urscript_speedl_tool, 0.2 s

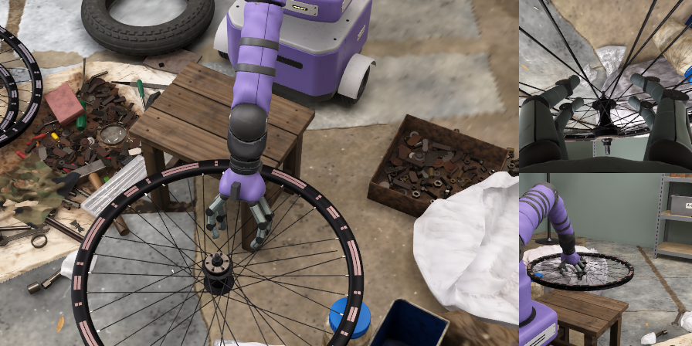R -44 1333 913, -9 90 -42, 94 -6 -34, 69, tips 18 -42 147, 18 42 147, -18 42 147, -18 -42 147. Camera 1642, 0 78 63, 100 0 0

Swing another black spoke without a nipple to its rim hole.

speedl(in_tool([0.009, -0.003, 0.024, 0.00, 0.00, 0.00]), a=5)
rq_move(117)
set_thumb([0.000, 0.000, 0.000])
set_index([0.000, 0.000, 0.000])
set_middle([0.000, 0.000, 0.000])
set_ring([0.000, 0.000, 0.000])
